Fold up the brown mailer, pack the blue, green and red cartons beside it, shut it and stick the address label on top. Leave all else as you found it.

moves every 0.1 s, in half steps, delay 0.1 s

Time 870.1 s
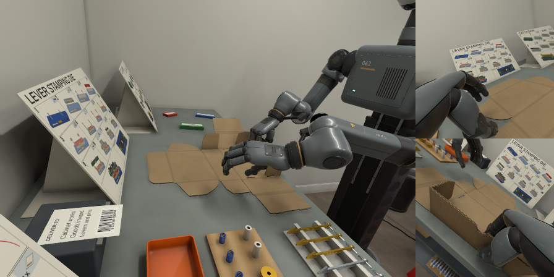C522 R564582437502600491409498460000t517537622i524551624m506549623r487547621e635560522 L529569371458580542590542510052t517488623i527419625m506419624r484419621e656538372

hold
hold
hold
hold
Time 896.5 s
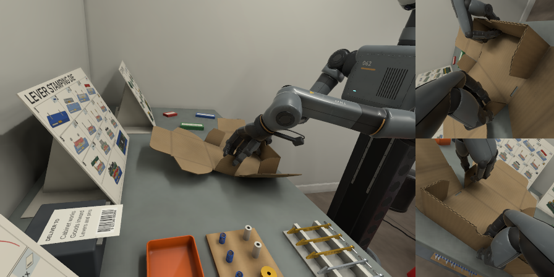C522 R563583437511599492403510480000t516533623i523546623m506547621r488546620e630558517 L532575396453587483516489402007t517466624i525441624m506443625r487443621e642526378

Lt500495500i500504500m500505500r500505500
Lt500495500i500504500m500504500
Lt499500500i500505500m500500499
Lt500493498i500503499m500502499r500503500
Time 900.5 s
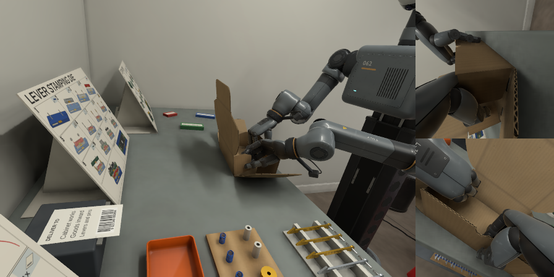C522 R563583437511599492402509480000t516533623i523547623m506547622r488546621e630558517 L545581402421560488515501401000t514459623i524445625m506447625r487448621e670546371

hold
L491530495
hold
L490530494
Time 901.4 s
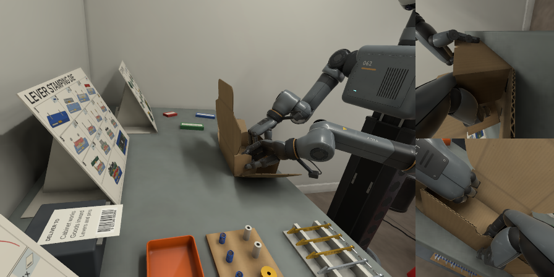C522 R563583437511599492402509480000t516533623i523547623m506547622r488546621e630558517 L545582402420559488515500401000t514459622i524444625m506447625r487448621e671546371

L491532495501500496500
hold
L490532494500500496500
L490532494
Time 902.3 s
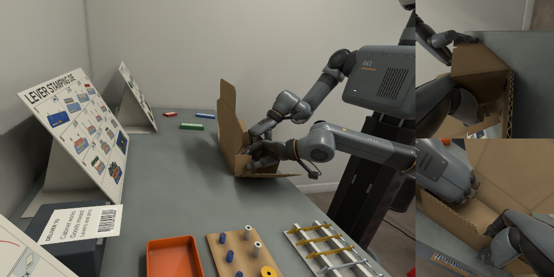C522 R563583437511599492402509480000t516533623i523547623m506547622r488546621e630558517 L546582403419557488516501401000t514458622i524444625m506447625r487448621e672547371

L490534492
L490534494499500497500
hold
hold
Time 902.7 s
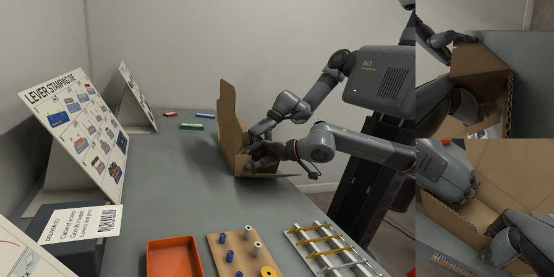C522 R563583437511599492402509480000t516534623i523547623m506547622r487546621e630558517 L546582403419557487516500401000t514458622i524444625m506446625r487448621e672547371

L492534493
hold
hold
R491508496501500498500
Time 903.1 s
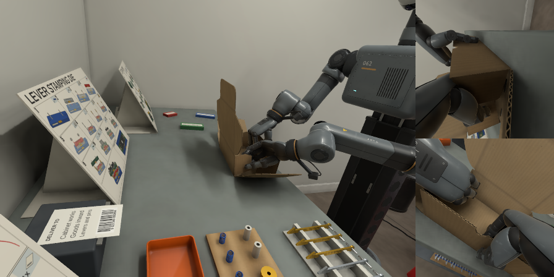C522 R563583437511599492402509480000t516533623i523547623m506547622r487546621e630558517 L546582403419557487516500401000t514458622i524444625m506446625r487448621e672547371

hold
hold
hold
hold
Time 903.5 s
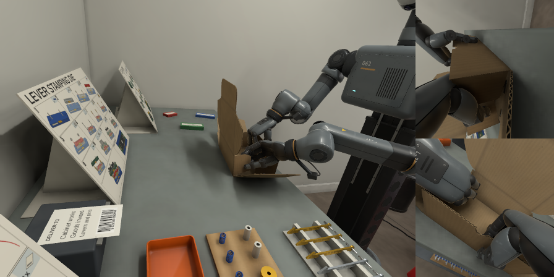C522 R562583437511599492402509480000t516534623i524547623m506547622r487547621e630558516 L545582403419558487516500401000t514458622i524444625m506446625r487448621e671547371

R494504498
hold
hold
hold
R494506498500500500500t503524491i499489495m500496498r500497498
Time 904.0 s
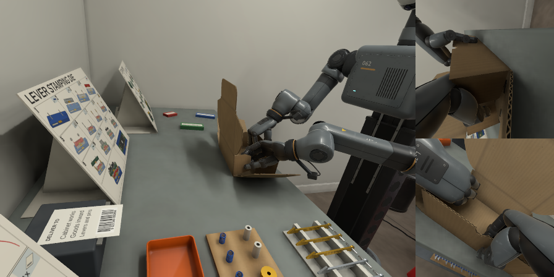C522 R562583437511599492403509480000t516534623i524548623m506548622r487547621e630558516 L545582403419558487516500401000t514458622i524444625m506446625r487448621e672547371

Rt501509497i500496498m500499499r500499499
Rt500499500i500501500m500501500r500501500
Rt500499500i500501500m500501500r500501500
Rt500499500i500502500m500502500r500502500
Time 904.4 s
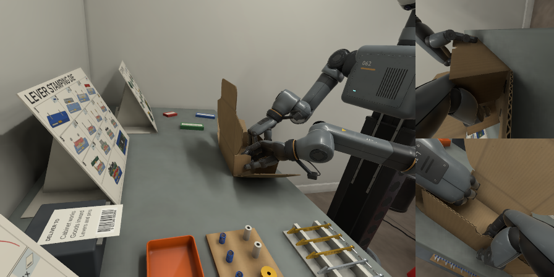C522 R562583437511599492402509480001t516531623i524549624m506549622r487548621e630558516 L545582403419558487516500401000t514458622i524444625m506446625r487448621e672547371

Rt500499500i500502500m500503500r500503500
Rt500495500i501510501m500508501r499508500
Rt500489500i501515501m500512501r499514500
Rt500486500i502519501m500517502r498517500
Rt500485500i502518500m500519501r498518500
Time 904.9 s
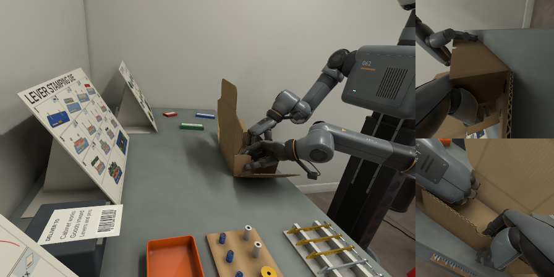C522 R562583437511599492402509480019t516524623i525561624m506559623r486559621e630558516 L545582403419558487516500401000t514458622i524444625m506446625r487448621e672547371

Rt500485500i502519500m500520501r498518501
Rt500491500m500515500
Rt500497500i501508500m500509500r499511500
hold
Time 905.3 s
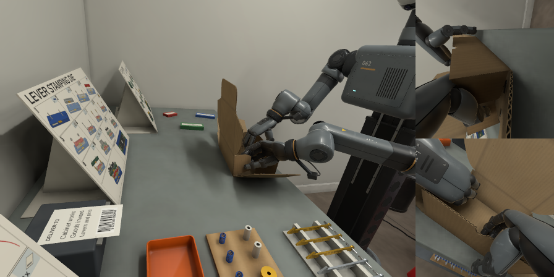C522 R562583437511599492402509480056t516509624i527582624m506581624r485579622e630558516 L545582403419558487516500401000t514458622i524444625m506446625r487448621e672547371

hold
hold
hold
R497512501501500498500
R500510504503502497500
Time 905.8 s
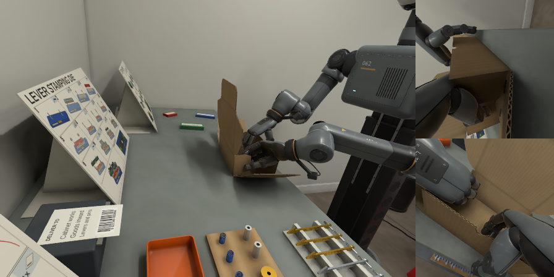C522 R562583437511599492402509480057t516510624i527583624m506583624r484584621e631558517 L545582403419558487516500401000t514458622i524444625m506446625r487448621e672547371

R501470509
R499424513502500501500 L496532494
R495404535501494509500
R493412562502488516500
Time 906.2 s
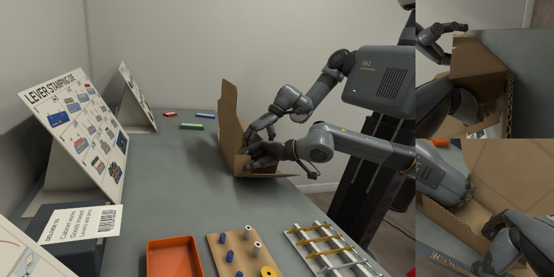C522 R564572440510599493402508480057t516510624i527583624m506583624r484584621e629557518 L545582403419558487516500401000t514458622i524444625m506446625r487448621e672547371

R491422584502484522500
R489430596503482527500
R490450603501486524500e530494595 L498534493501502496500
R491470608500490517500 L498536493500502494500
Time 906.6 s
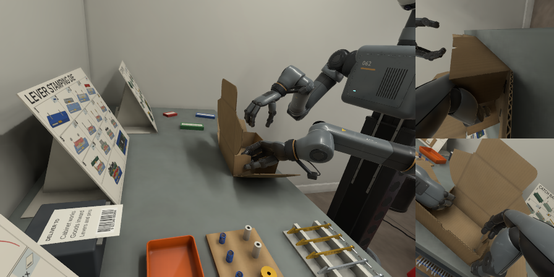C522 R562555459492600494405491469057t516510624i527583624m506583624r484584621e633557535 L545582403419558487516500401000t514458622i524444625m506446625r487448621e671547371

R492498617496498509500
R490520620493504502500
R491530623490506498500
R490532620490506498500
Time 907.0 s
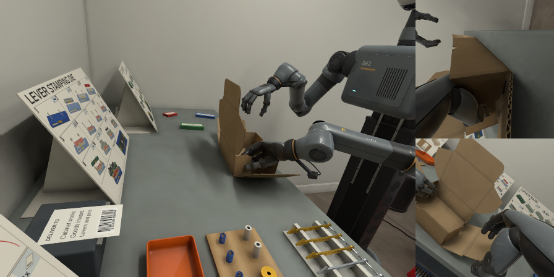C522 R561555484486599490406484469057t516510624i527583624m506583624r484584621e650555551 L545583403421559487516500401000t514458622i524443625m506446625r487448621e671546371

R486546598494506498500
R479562567496504499500
R469578535
R468584511
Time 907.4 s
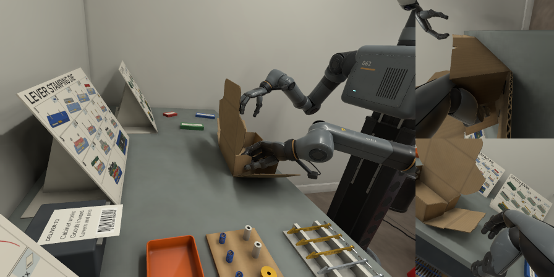C522 R559565503487598485405483472057t516510624i527583624m506583624r484584621e661554556 L545583403421559487516500401000t514458622i524443625m506446625r487448621e671546371

R474566501
R484538498
R491516496
hold
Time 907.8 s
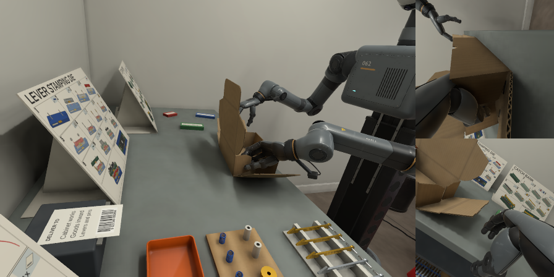C522 R555576504487598485405483473057t516510624i527583624m506583624r484584621e662555555 L545583403421559487516500401000t514458622i524443625m506446625r487448621e671546371

hold
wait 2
R491506496
R489506496
hold
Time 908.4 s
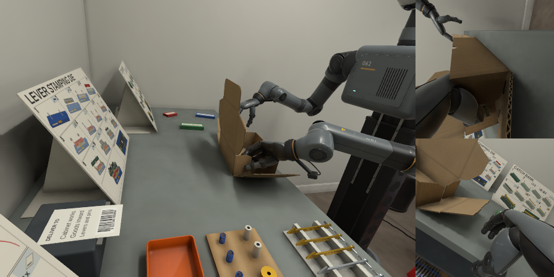C522 R555577504486598485405483473057t516510624i527583624m506583624r484584621e662555555 L545583403421560487516500401000t514458622i524443625m506446625r487448621e671546371

hold
hold
R495504485
R498500471502502501500
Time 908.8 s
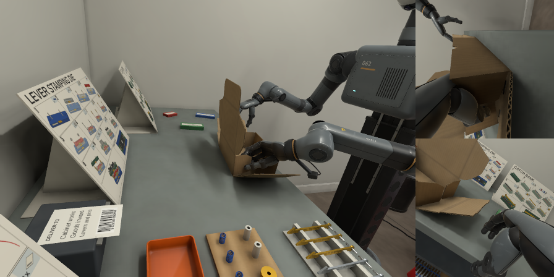C522 R554577503486598485405483473057t516510624i527583624m506583624r484584621e661555554 L545583403421560487516500401000t514458622i524443625m506446625r487448621e671546371

R498488461503500510500
R498474454502496518500
R492464454502482522500
R483460455501468524500
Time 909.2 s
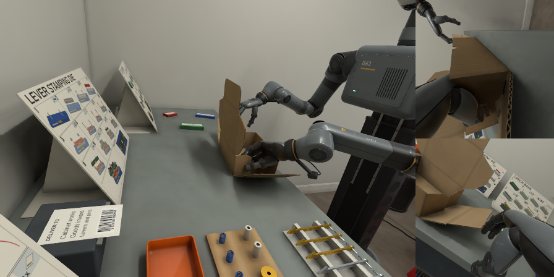C522 R554571494476596486409472468057t516510624i527583624m506583624r484584621e661557552 L545583403421560487516500401000t514458622i524443625m506446625r487448621e671546371

R476462452500456523500
R472466451498448523500
R471472448498446523500
R474480445498446523500
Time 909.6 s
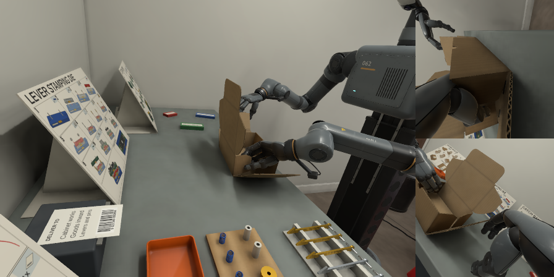C522 R550563484466591475433458439057t516510624i527583624m506583624r484584621e651549561 L545583403421560487516500401000t514458622i524443625m506446625r487448621e671546371

R475488443496446522500
R475494441493446523500
R474500445492450521500e420432525
R475506448493454519500e433470491
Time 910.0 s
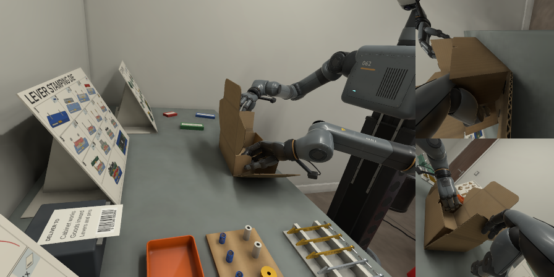C522 R546560472464583458468447422057t516510624i527583624m506583624r484584621e635535569 L545583403421560487516500401000t514458622i524443625m506446625r487448621e671546371

R482510446492456514500e447504465
R487514444495460509500
R488518446499466508500
R490524447505472510500i500501501 L498532495501502498500
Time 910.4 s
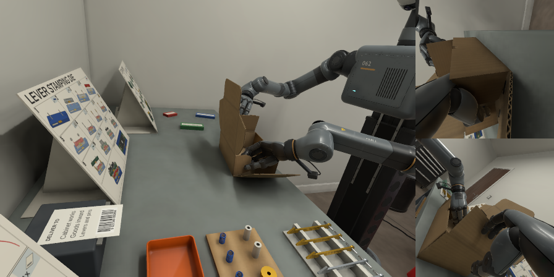C522 R544562460471578445498442419056t516510624i527581624m506583624r484584621e625538560 L545583403421560487516500401000t514458622i524443625m506446625r487448621e671546371

R491530450511482511500i500503501
R492534454515492510500
R493540463523498513500i500503500 L498532495501502498500
R492542471530502516500i500502500
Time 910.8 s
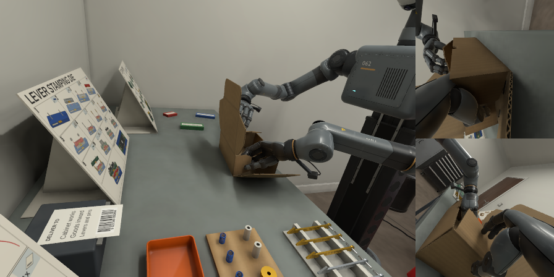C522 R544568452468581451510451413058t516510624i527584625m506583624r484584621e619538554 L545583403421560488515500401000t514458622i524443625m506447625r487448621e671546371

R488536476541504516500
R486530482548504514500
R483532483551504511500
R484538485547502507500i500499499
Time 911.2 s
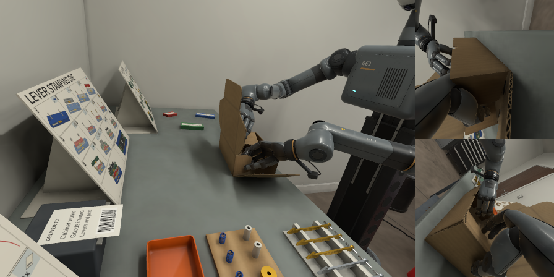C522 R542575449459589480512483402058t516510624i527586625m506583624r484584621e612535550 L545583403421560488515500401000t514458622i524443625m506446625r487448621e671546371

R488528491530502505500i500498499
R493514497t500501500i500501500r500498500
Rt501500500i500498500r500499500
hold
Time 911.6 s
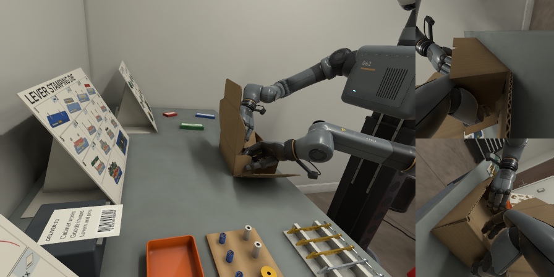C522 R541578448456590492511496401058t516510624i527586625m506583624r484583621e609534546 L545583403421560488515500401000t514458622i524443625m506447625r487448621e671546371

Rr500501500
Rt500501500i500499500m500499500r500499500
R494506500t500505500m500495500r500495500
R493508502
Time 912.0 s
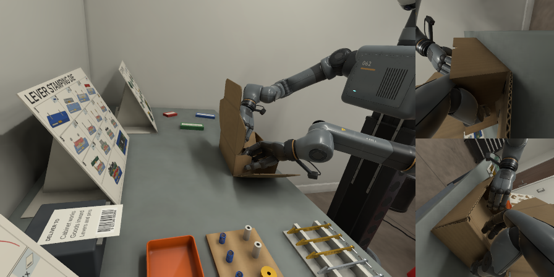C522 R541578448456589492511496401056t517511624i527585624m506582624r484582621e609534546 L545583403421560488515500401000t514458622i524443625m506446625r487448621e671546371

R492508503503498499500t500505500m500495500r500495500
R492510503t500499500m500495500r500495500
R492510503t500501500i500498500m500499500r500498500
R492512505503500499500t500506500i500495501m500499500
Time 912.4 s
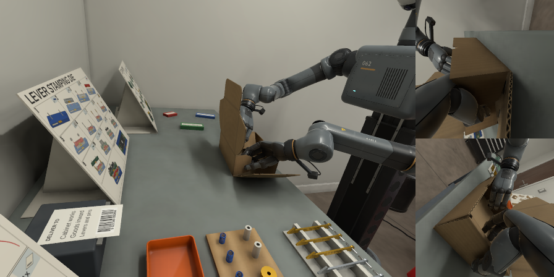C522 R540579449456590492512497401052t517513624i527585624m506578625r485576621e609534547 L545583403421560488515500401000t514458622i524443625m506446625r487448621e671546371

R492510505504500500500i500496500
R492510503504498501500t500506499i500495500m500498499r500499500
R492510503t500504499i500494499m500497499r500498500
R492510505503498499500m500496500r500497500
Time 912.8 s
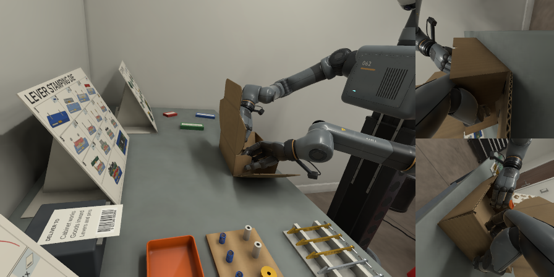C522 R540580451456589493513499401043t517521623i527583624m506577624r485575621e609534547 L545583403421560488515500401000t514458622i524443625m506446625r487448621e671546371

R492510505t500502500i500494500
R492510505503500499500t500502500m500497500r500498500
R493510506503500499500t500503500i500495500m500497500r500498500
R492510505502498501500m500497500r500497500
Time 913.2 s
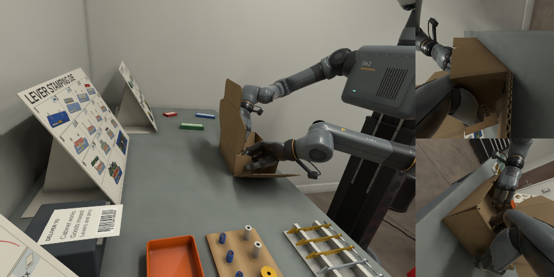C522 R539581452456590494514500401037t517523623i526579625m506575624r485573621e609533547 L545583403421560488515500401000t514458622i524443625m506446625r487448621e671546371

R492510505t500503500i500496500m500496500
R492508503498500499500i500496500r500498500
R492506503494500498500t500503500i500496500m500496500r500498500
R492504503491500496500t500504499i500495499m500496499r500498500
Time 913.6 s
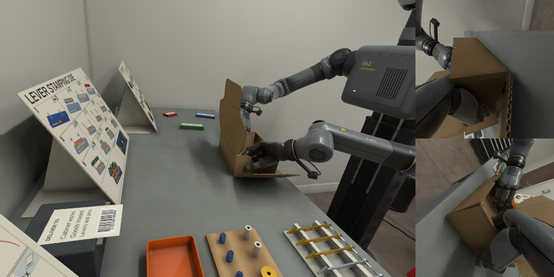C522 R539582453456589492515499401032t517526623i526576625m506572625r485570621e610533548 L545583403421560488515500401000t514458622i524443625m506446625r487448621e671546371

R492504503488500498500t500505499i500494499m500495499r500498500
R493504502488500498500t500506499i500494500m500494499r500498500 L498532495
R495504502488500498500t500505499i500494500r500498500
R494502504488500498500t500506499i499494499m500494499r500497500
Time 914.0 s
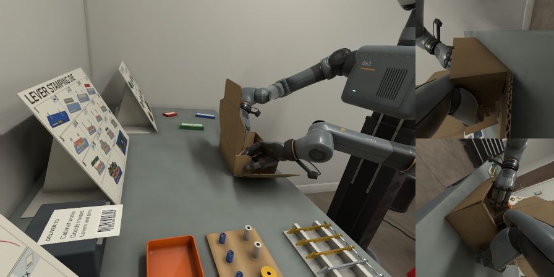C522 R539582453458589484515490402023t517532622i526572625m506570625r486568621e611534550 L545583402421560488515500401000t514458622i524443625m506446625r487448621e671546371

R492502503488500498500t501506499i499493499m500493499r500497499
R492502503488500498500t501507498i499493498m500493498r500496499
R492504503490500498500t501508498i499492499m500492498
R492502505490502498500t501510497i499492498m500491497
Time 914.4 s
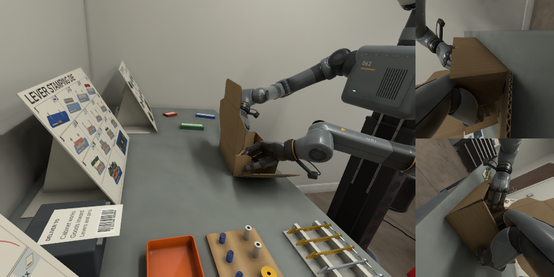C522 R539582454459588477515481403020t517533622i526570624m506569625r486568621e613534551 L545583402421560488515500401000t514458622i524443625m506446625r487448621e671546371

R492502503492502499500t501510497i499491498
R492502503t501512497i499491498m500490497
R492502503498500499500t502512496i499490498r500495498
Rt502513496
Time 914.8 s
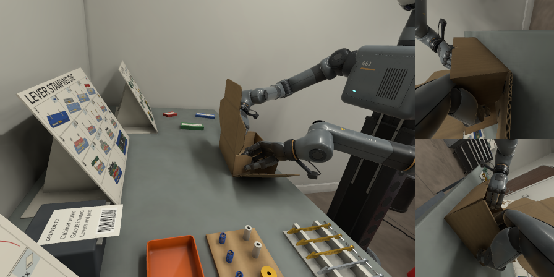C522 R539582454459587474515478404019t517534622i526570624m506569626r486568622e614535552 L545583402421560488515500401000t514458622i524443625m506446625r487448621e671546371

Rt502515495i499488497m500489496
hold
R493502502t502516495i499487497m500488496
Rt503517494
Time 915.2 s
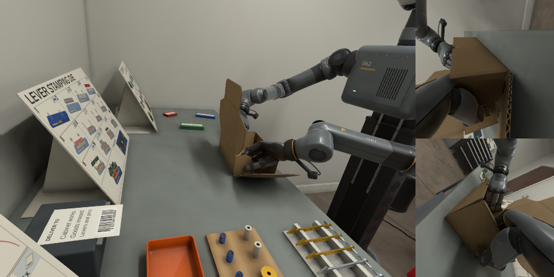C522 R539582454459587473515478404018t517534622i526569625m506569626r486568621e614535552 L545583403421560488515500401000t514458622i524443625m506446625r487448621e671546371

R493502502498502499500t503518493i499486496m500487495
R492502503496502499500t503519493
R492502503494502500500t503520492i499486496
R492500503492500499500t503521492i499485496m500486495
